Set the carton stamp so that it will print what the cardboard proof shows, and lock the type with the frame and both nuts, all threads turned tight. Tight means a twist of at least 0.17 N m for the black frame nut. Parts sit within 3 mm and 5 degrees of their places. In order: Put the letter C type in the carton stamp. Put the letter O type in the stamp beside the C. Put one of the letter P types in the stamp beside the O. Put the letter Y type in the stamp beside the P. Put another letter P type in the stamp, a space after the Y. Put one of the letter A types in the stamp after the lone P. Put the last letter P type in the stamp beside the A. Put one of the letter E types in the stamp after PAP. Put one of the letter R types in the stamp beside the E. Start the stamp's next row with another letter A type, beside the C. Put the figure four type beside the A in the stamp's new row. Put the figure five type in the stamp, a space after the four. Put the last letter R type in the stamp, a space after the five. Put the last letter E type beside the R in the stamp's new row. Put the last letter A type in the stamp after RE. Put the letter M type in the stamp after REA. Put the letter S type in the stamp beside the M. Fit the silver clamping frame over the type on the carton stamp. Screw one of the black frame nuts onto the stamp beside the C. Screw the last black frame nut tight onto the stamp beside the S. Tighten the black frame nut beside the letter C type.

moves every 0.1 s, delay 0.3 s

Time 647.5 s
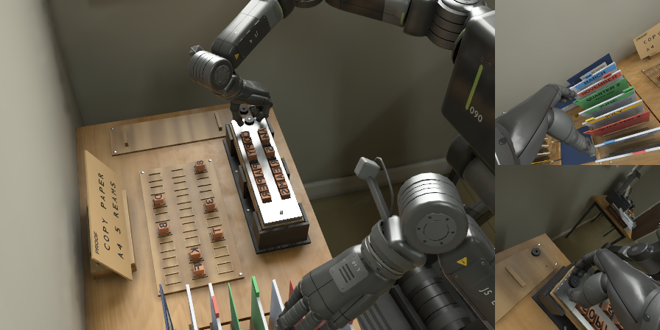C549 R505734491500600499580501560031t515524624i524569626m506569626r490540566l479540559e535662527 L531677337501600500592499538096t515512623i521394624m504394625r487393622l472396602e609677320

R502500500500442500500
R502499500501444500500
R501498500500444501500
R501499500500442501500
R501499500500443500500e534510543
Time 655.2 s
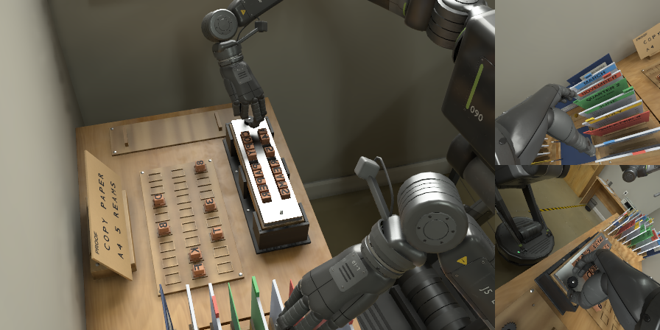C549 R505732492499600500562500422033t515523624i523571626m506571625r490541566l478539560e551664549 L531676337501600500592499538096t515512623i521394624m504394625r487393622l472396602e609677320

R500492511501446500500
R500496514501446500500
R499498516501447501500e494493490
R499499517501447501500e498485495
R499499518501446500500e502484501
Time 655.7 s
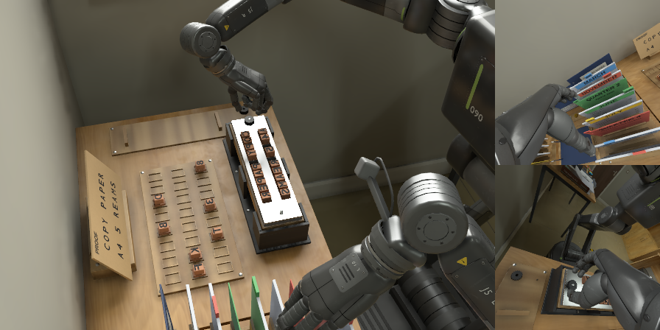C549 R505728495499600499600501503032t515523624i523571626m506570625r490541566l478539560e540662535 L531677337501600500592499538096t515512623i521394624m504394625r487393622l472396602e609677320

R500500519501446500500e506488508
R500500519501446500500
R499500519500447500500
R499500519500446500500
R499500518500446500500
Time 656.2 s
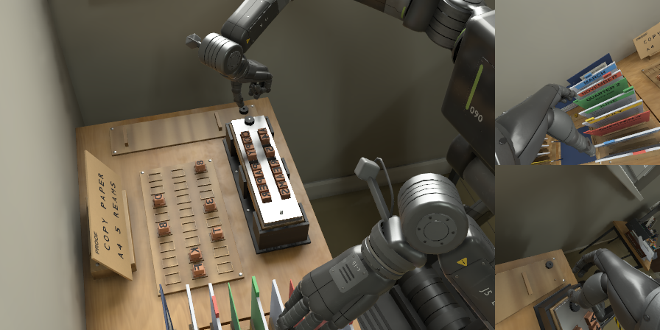C549 R504728504500600499557501582032t515523624i523571626m506570625r490541566l478539560e540656534 L531677337501600500592499538096t515512623i521394624m504394625r487393622l472396602e609677320

R500500517501447500500
R500499517501446501500
R500500516500447501500
R500500515500446501500
R500501513501447501500
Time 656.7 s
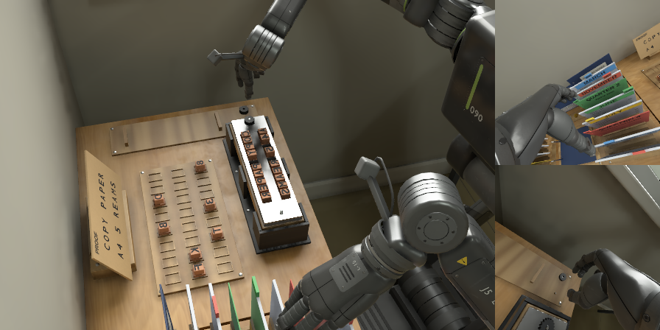C549 R503729513501600499469501595032t515523624i523571626m506570625r490541566l478539560e551657549 L531676337501600500592499538096t515512623i521394624m504394625r487393622l472396602e609677320

R499502512501446501500
R499504510500447500500
R500505509500450501500
R500505506500458501500e526500508
R499506504500467501500
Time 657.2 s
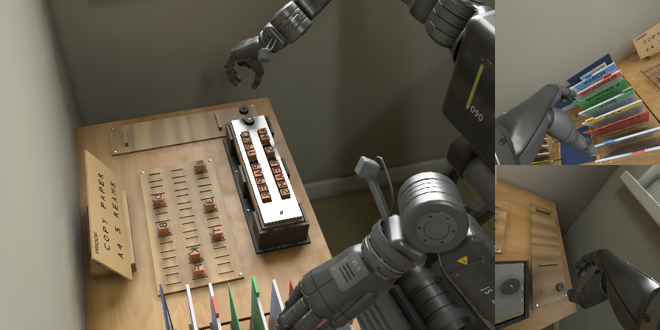C549 R502730519501600500405500532032t515523624i523571626m506570625r490541566l478539560e577667567 L531676337501600500592499538096t515512623i521394624m504394625r487393622l472396602e609677320

R499506501499481501500
R500507500
R501513499500499500500
R500520499
R500525499
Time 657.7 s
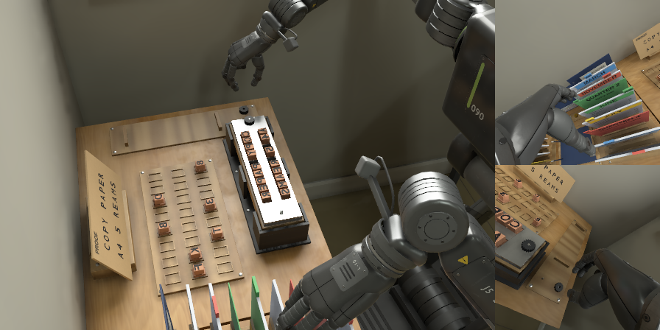C549 R502733522499600500403499476032t515523624i523571626m506570625r490541566l478539560e589668571 L531676337501600500592499538096t515512623i521394624m504394625r487393622l472396602e609677320

R500526499
R501522500
R501516499
R501508499
hold
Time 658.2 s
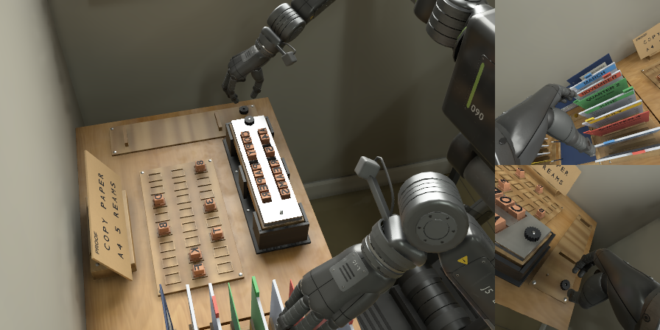C549 R502744522500600501403500476032t515523624i523571626m506570625r490541566l478539560e586667570 L531676337501600500592499538096t515512623i521394624m504394625r487393622l472396602e609677320

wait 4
R500498499
hold
R500498498
hold
hold
hold
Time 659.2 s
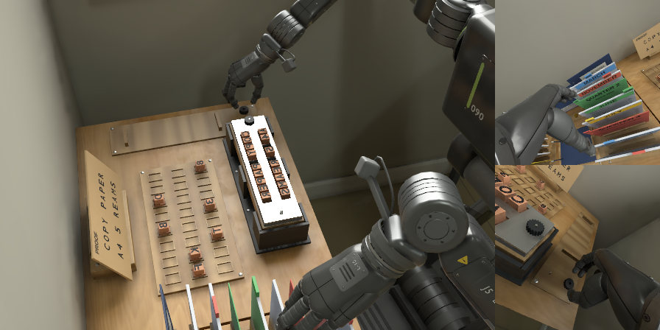C549 R502748521500600500403500476032t515523624i523571626m506570625r490541566l478539560e584667569 L531676337501600500592499538096t515512623i521394624m504394625r487393622l472396602e609677320

R500506501t500501500i500499500m500499500
R500512502499499500500t501508499i500496499m500496499r500500499l500500499
R501515501t500502500i500498500m500498500r500499500l501500500
R502512500t501509498i500495499m500495498r500500498l501500498
R501507499t500497500i500501500m500502500r500500501l500500501
hold
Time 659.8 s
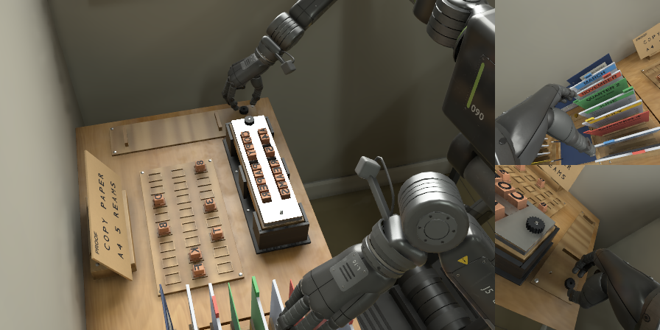C549 R502750522500600500403500476029t515525624i523569625m506569625r490541566l478539559e582667569 L531676337501600500592499538096t515512623i521394624m504394625r487393622l472396602e609677320

R501499499t499495501m500503501r500500501l500500501
hold
hold
Rt500504500i500496500m500495500
Rt500505500i500491500
